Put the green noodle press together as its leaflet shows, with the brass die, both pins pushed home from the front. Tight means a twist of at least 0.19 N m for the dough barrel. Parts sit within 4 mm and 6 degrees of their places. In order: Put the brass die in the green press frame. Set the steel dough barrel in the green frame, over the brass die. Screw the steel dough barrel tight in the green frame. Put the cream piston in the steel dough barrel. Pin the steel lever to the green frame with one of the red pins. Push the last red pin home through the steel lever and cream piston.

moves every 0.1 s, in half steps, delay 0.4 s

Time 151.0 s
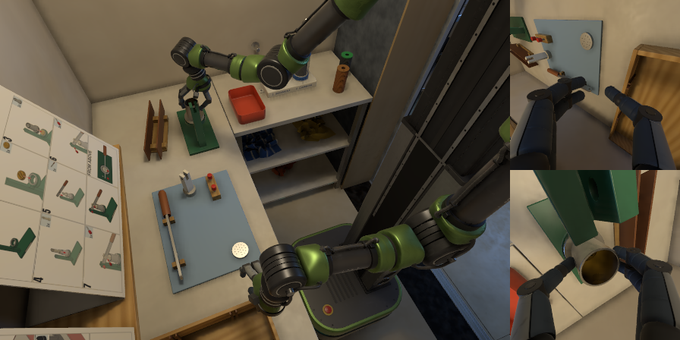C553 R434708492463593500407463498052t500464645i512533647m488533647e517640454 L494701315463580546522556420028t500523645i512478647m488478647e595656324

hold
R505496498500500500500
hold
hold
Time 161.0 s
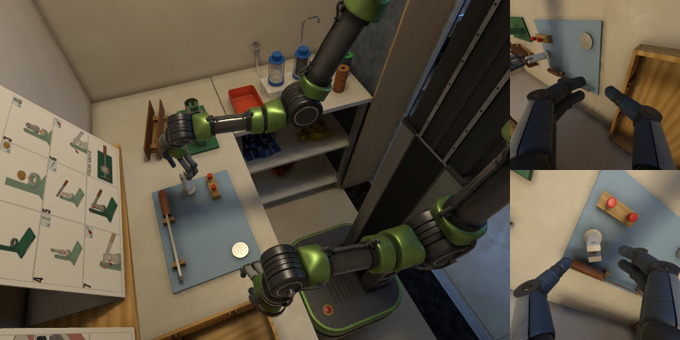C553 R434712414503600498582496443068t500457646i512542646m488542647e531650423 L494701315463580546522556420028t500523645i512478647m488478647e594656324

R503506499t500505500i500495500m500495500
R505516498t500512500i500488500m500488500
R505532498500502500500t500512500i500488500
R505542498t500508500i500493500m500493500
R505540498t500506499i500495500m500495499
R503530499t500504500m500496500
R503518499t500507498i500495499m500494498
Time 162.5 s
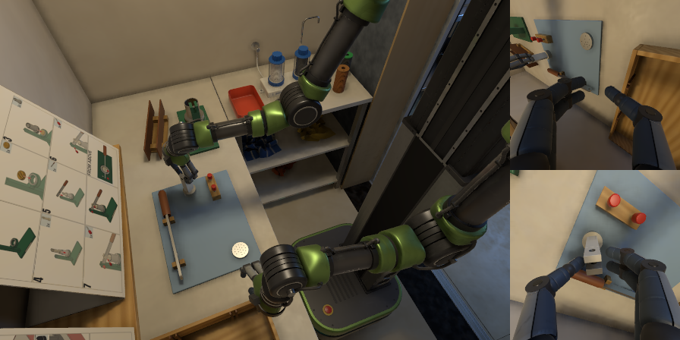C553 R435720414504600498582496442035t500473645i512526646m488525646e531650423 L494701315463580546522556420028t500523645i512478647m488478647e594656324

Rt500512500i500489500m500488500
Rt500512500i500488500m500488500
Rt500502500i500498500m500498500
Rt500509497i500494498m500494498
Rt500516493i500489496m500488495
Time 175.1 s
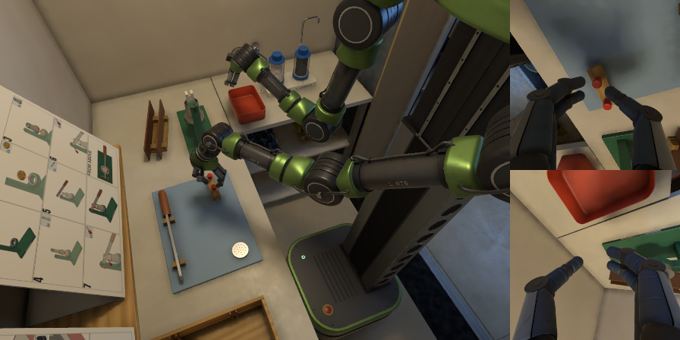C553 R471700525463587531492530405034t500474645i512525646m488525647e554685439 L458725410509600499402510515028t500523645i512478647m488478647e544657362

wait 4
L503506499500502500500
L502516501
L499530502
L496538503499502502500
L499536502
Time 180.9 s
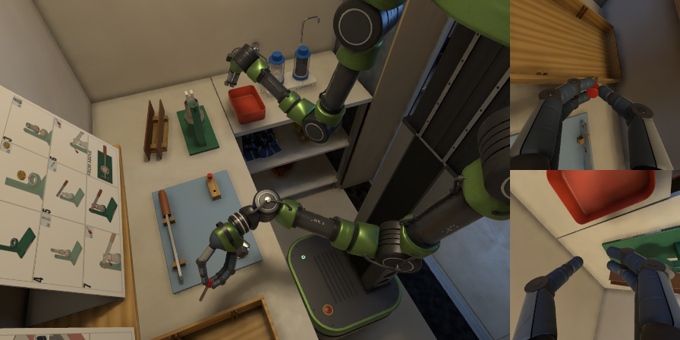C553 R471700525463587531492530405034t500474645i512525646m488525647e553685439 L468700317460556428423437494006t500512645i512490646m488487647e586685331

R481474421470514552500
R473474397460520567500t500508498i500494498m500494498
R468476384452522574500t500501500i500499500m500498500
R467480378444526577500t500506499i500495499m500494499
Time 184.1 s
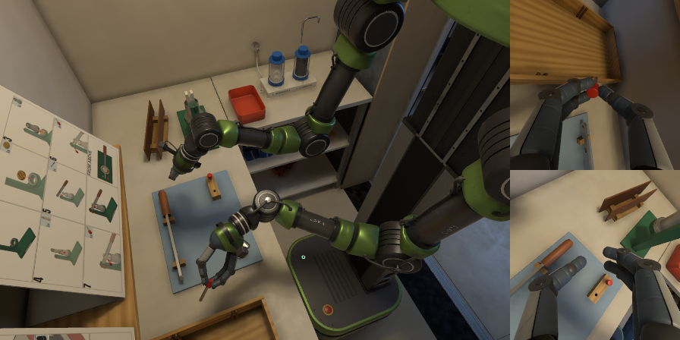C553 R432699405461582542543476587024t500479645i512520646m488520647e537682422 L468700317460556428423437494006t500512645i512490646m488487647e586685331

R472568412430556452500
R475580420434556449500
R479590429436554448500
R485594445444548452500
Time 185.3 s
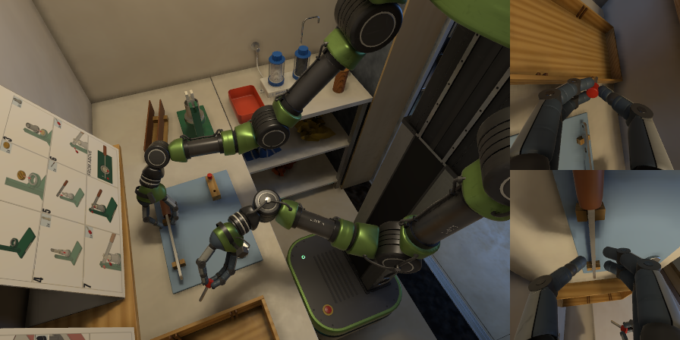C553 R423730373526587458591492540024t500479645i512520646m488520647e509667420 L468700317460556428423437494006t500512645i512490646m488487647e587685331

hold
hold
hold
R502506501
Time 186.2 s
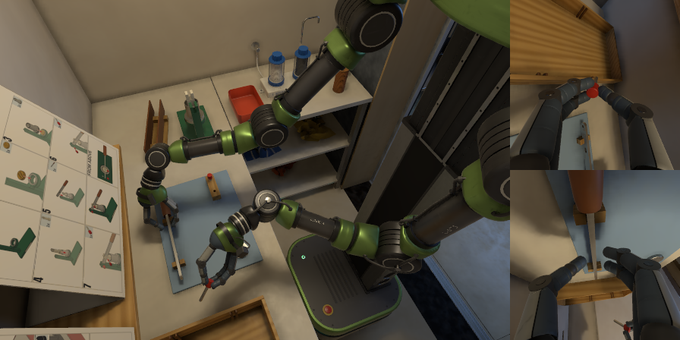C553 R423732373526586457592492539024t500479645i512520646m488520647e509667420 L468700317460556428423437494006t500512645i512490646m488487647e586685331

R502520501
hold
hold
hold
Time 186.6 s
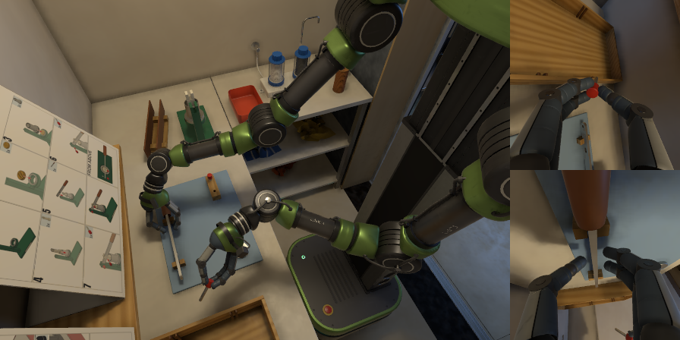C553 R423739373527586457592492539024t500479645i512520646m488520647e507666420 L468700317460556428423437494006t500512645i512490646m488487647e586685331

R503498499
R503498499500498500500
hold
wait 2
Rt500503500i500496500m500496500
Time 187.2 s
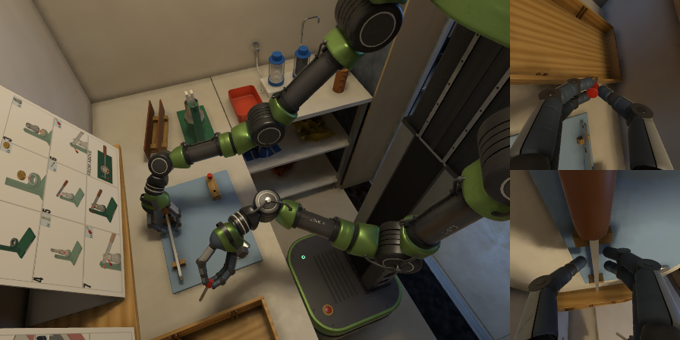C553 R423740373526586457592492539024t500479645i512520646m488520647e506665419 L468700317460556428423437494006t500512645i512490646m488487647e586685331

Rt500504500m500495500
Ri500495500m500495500
Rt500504500i500495500m500495500
Rt500504500i500495500m500495500
Rt500504500i500495500m500495500
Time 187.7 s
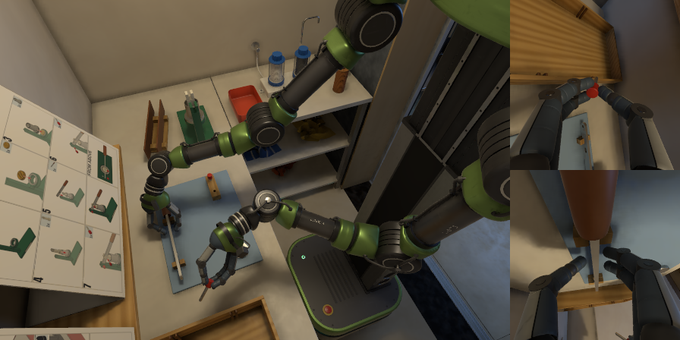C553 R423740373527586457591492540021t500480645i512518646m488519647e506665419 L468700317460556428423437494006t500512645i512490646m488487647e586685331

Rt500504500i500495500m500495500
Rt500504500i500495500m500495500
Rt500504501i500495500m500494500
Rt500504498i500496498m500496498
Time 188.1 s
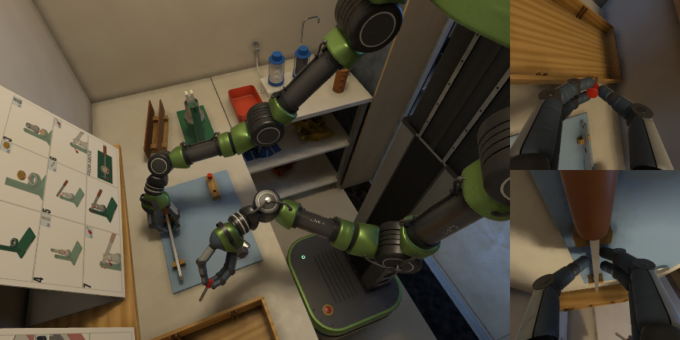C553 R423740373527586457591492540011t500485645i512513646m488513647e506665419 L468700317460556428423437494006t500512645i512490646m488487647e586685331

Rt500514493i500489495m500488494
Rt500523486i500482490m500481490
R503496499t500525485i500480489m500479489
R503482499t500525486i500479490m500479489
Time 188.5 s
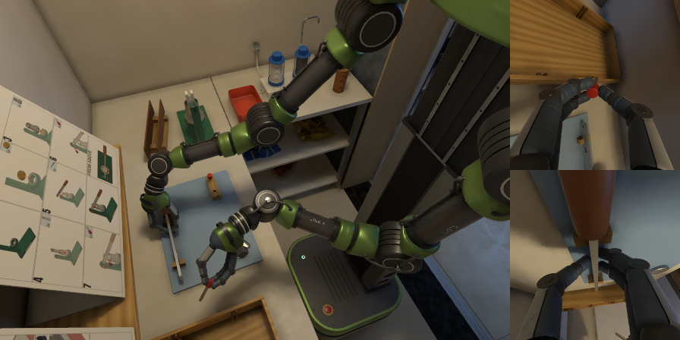C553 R423740373527586457591492540005t500487646i512509647m488509648e506665419 L468700317460556428423437494006t500512645i512490646m488487647e586685331

R504468500i500479489
R507450504
R518440509500498500500
R545434527500494500500
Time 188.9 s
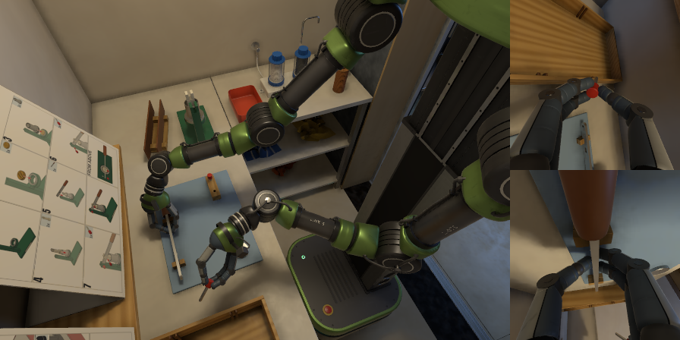C553 R423740373527586457591491540002t500490644i512508646m488508647e506665419 L468700316460556428423437494006t500512645i512490646m488487647e586685331

R573432543500488500500
R603432562500482500500
R623432572500476500500
R634432580498474499500
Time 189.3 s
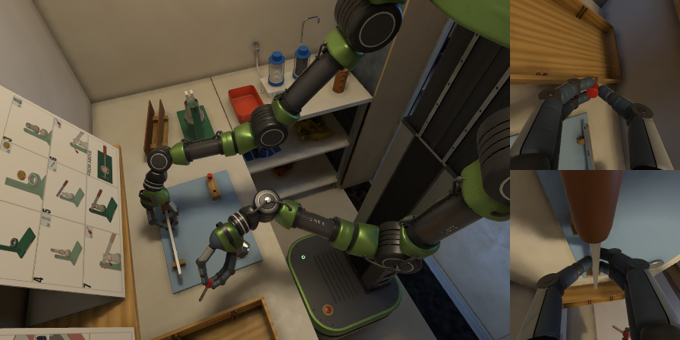C553 R425732374527586457591492541002t500490644i512508646m488508647e511669421 L468700316460556428423437494006t500512645i512490646m488487647e587685331

R641434581498472499500
R640432583498472499500
R639432580501470498500
R634428580501472498500
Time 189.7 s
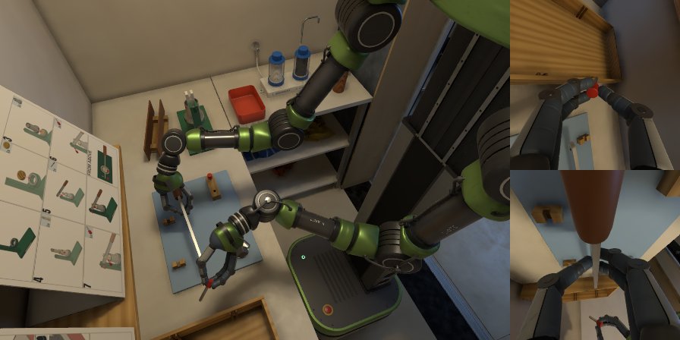C553 R442722385531587461586492550002t500490644i512508646m488508647e526678426 L468700317460556428423437494006t500512645i512490646m488487647e587685331

R630428576501472498500
R614430568499476497500
R594438558499480497500
R568450543499486497500
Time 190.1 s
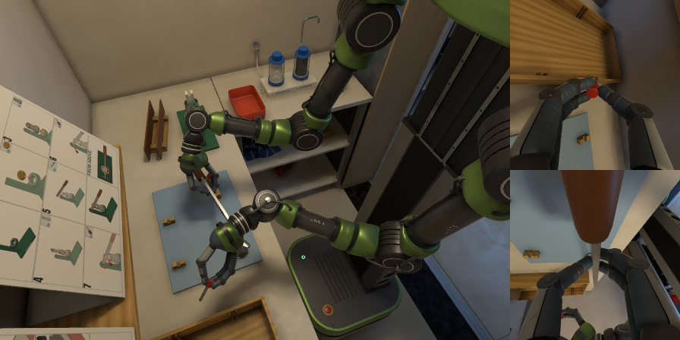C553 R464712398536587466578492562002t500490644i512508646m488508647e542683430 L468700317460556428423437494006t500512645i512490646m488487647e586685331

R546464529t500523487m500478488
hold
R512488508
hold
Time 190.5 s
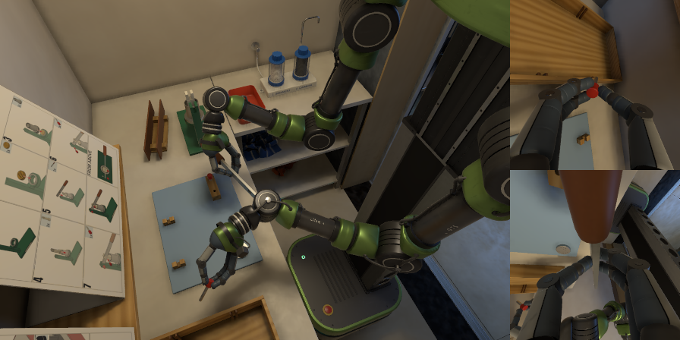C553 R480702408540587470570492571002t500490644i512508646m488509647e550685431 L468700317460556428423437494006t500512645i512490646m488487647e586685331

R504496500500498500500
R503496499
hold
B500497496
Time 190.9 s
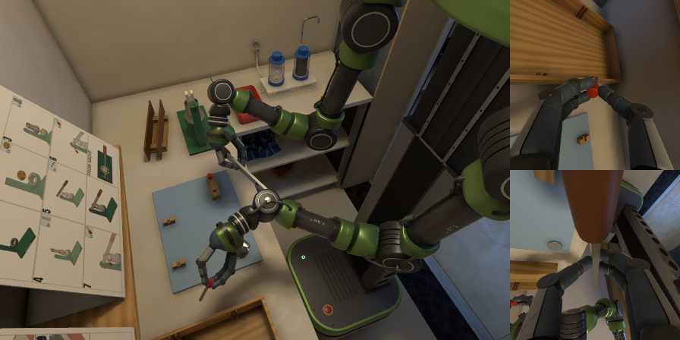C553 R483700410541586470569492572002t500490644i512508646m488508647e551685431 L468700317460556428423437494006t500512645i512490646m488487647e586685331

B501488485
B501475469
B502461454
B502451442
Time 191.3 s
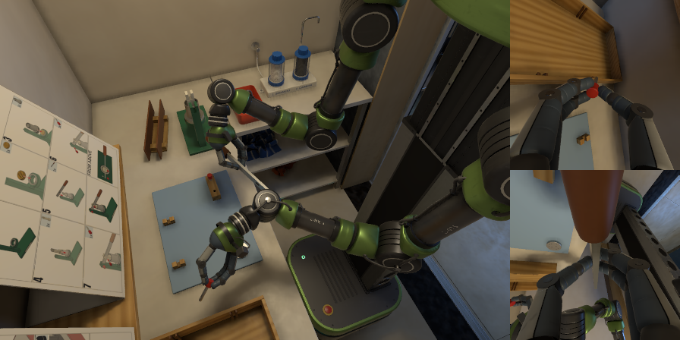C553 R483700410541586471569492572002t500490644i512508646m488508647e551685432 L468700317459556428423437494006t500512645i512490646m488487647e586685331

B501444433
B500441429
B501441429
B501445433
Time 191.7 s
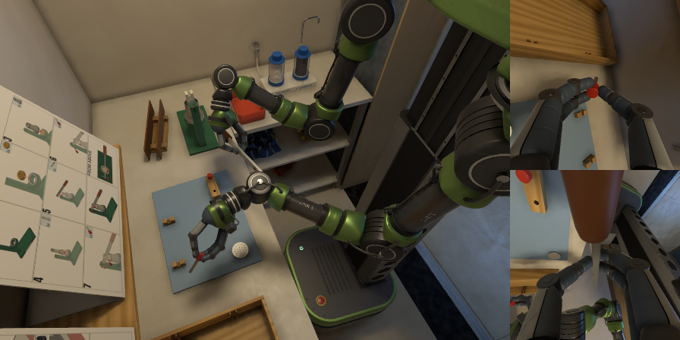C553 R482700437537587466577492563002t500490644i512508646m488508647e552685451 L456700347451556434423436503006t500512645i512490646m488487647e574685347

B501452441
B501462454
Lt500490496m500515493 B501475469
B500488485
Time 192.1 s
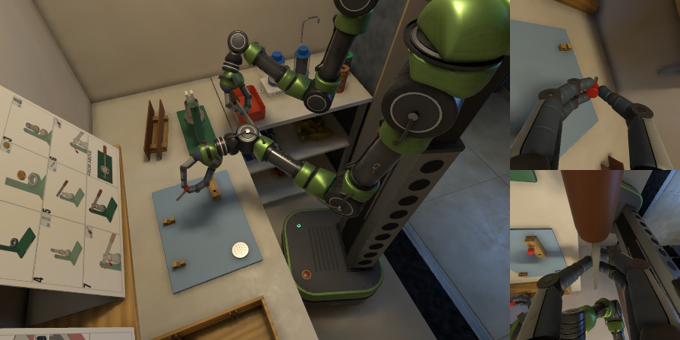C553 R488700485529586459588492546002t500490644i512508646m488508647e559685483 L443700402438556445425437519006t500512645i512490646m488487647e560685376

L501500489
hold
hold
Lt500488495i500507497
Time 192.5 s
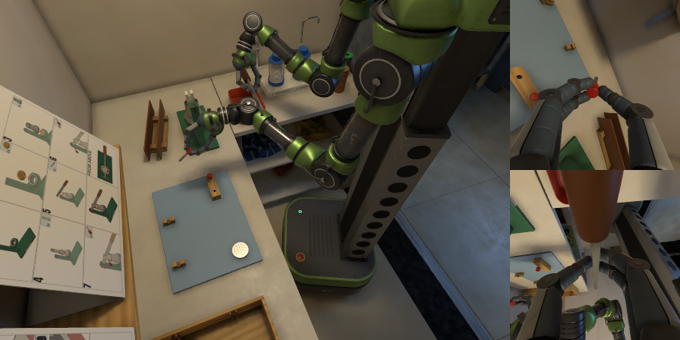C553 R494700508525586456593492537002t500490644i512508646m488508647e565685498 L442700429433556451427437527006t500512645i512490646m488488646e555685391

hold
Lm500515493
hold
hold
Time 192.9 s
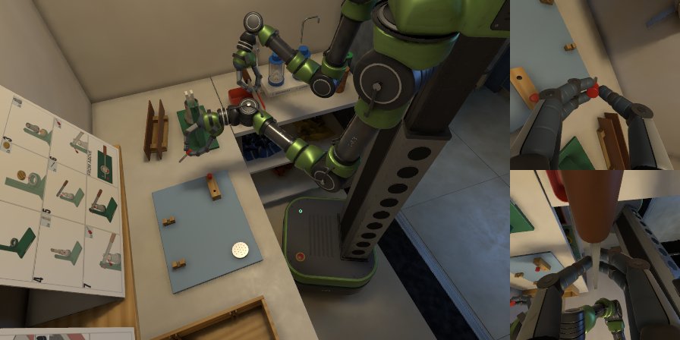C553 R494700505525586456592492537002t500490644i512508646m488508647e565685497 L442700427433556451427436526006t500512645i512490646m488488646e555685391

hold
hold
hold
hold
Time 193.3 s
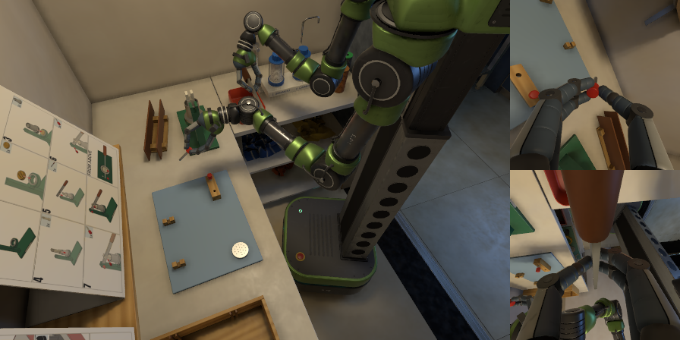C553 R494700507525586456593492537002t500490644i512508646m488508647e565685498 L442700428433556451427437526006t500512645i512490646m488488646e555685392

R490498506
R474498512
R442496523
R410492529
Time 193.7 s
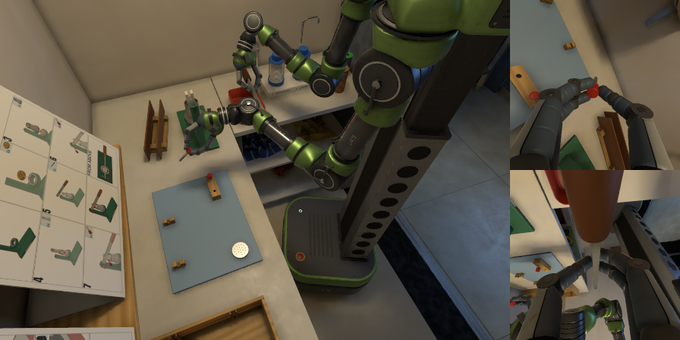C553 R494700506525586456593492537002t500490644i512508646m488508647e565685498 L442700428433556451427437526006t500512645i512490646m488488646e555685391

R380484534t500523488m500477487
R360472535
R349460530500498500500
R344450525 L503498499
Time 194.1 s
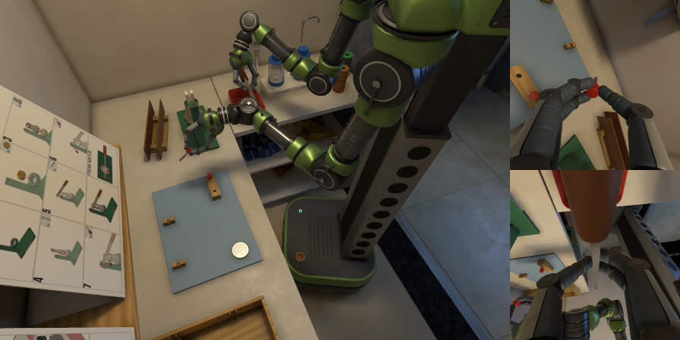C553 R487700509525586456592492537002t500490644i512508646m488508647e559684501 L442700428433556451427436526006t500512645i512490646m488488646e555685391

R345442519 L508496506497502501500
R348436514 L513494518493504501500
R352432507 L524492541483508503500
R360434500 L537490565473512505500
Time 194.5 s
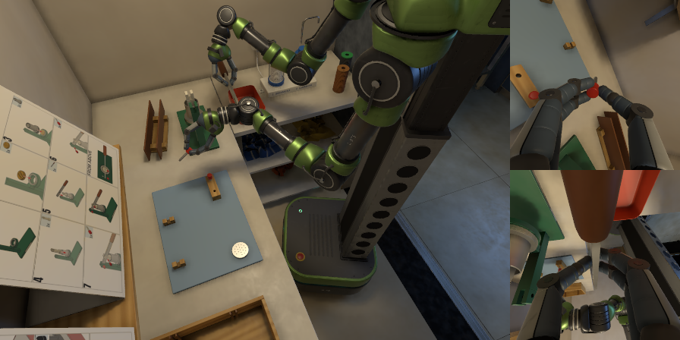C553 R464696515526586456592491538002t500490644i512508646m488508646e538676510 L442700428433556451427437526006t500512645i512490646m488488646e555685391

R377446495 L550486592462516505500
R400462490 L563484612452522507500
R432484489 L569482626442526509500
R460498487 L572484634437528509500
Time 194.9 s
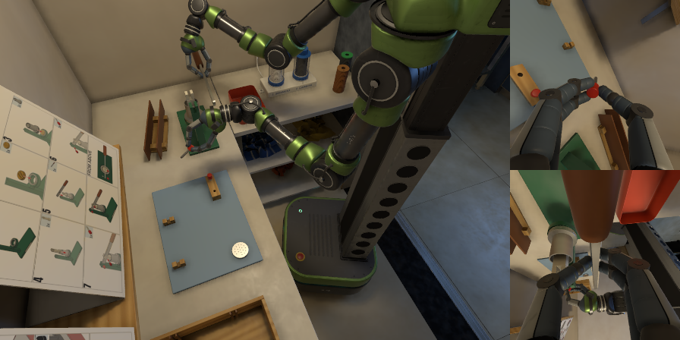C553 R440686517527586456592491538002t500490644i512508646m488508646e518661516 L444699433431552450429438534006t500512645i512490646m488488646e555685393

R483504489 L571484636435530510500t500486494i500508496m500516492
R495502493 L567486636437530509500t500485493i500510496m500517492
L556490626442528509500t500484493m500518492
L542494613449524508500
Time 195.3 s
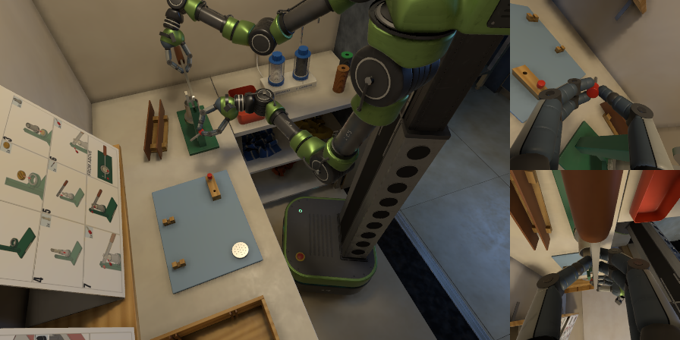C553 R426683516527586456592491538002t500489644i512508646m488508646e507650517 L454697452422533446437449559006t500512645i512490646m488488646e555684399

L520504590459520506500
L499510569469516505500
L486516542479510503500
L482514522486506502500
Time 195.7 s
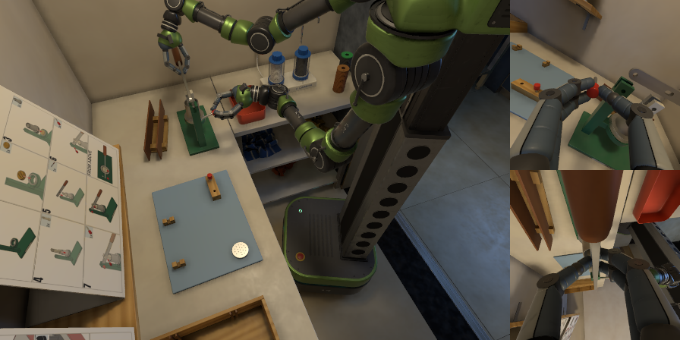C553 R425684515526586456592492538002t500490644i512508646m488508646e507650517 L463694473413512451450469581005t500512645i512491646m488488646e555682407

L487510507
hold
L499500497500502500500
hold
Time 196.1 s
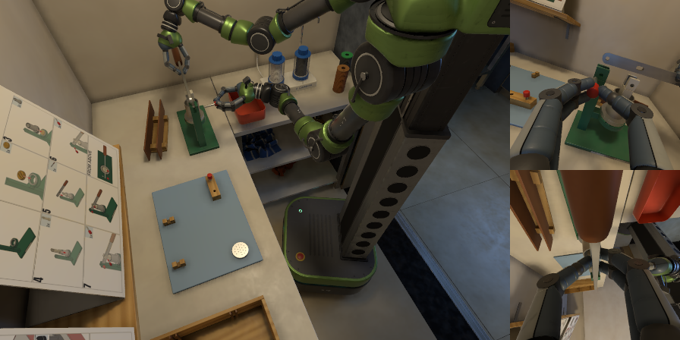C553 R425684515526586456592492538002t500490644i512508646m488508646e507650517 L462696482410502456457481588005t500512645i512491646m488488646e553679413

hold
hold
R504502497499498497500
R505508498497496496500
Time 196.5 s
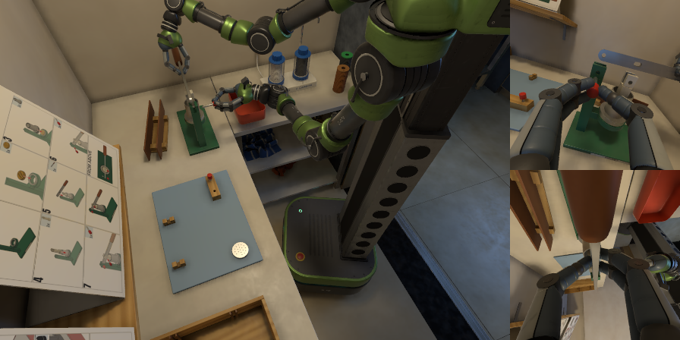C553 R425684515526586456592492538002t500490644i512508646m488508646e507650516 L461697483410502457457483589005t500512645i512491646m488488646e553679414

R506512496498494495500
R506512496
R505510498499496497500
R504510497
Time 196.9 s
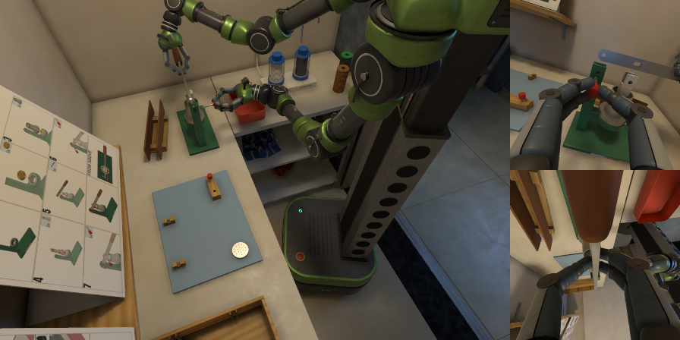C553 R425685515527586456592491539002t500490644i512508646m488508646e507650517 L461697483410502457458483589005t500512645i512491646m488488646e553679413

R502506496
R499504497
R497500496
R497500496
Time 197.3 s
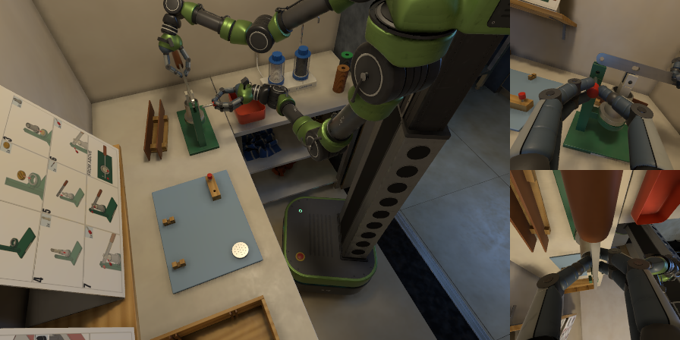C553 R426687515530585456591489541002t500489644i512508646m488508646e506649517 L461697483410502457458483589005t500512645i512491646m488488646e553679413

R500500496
R504504497
R505508498
R505512498
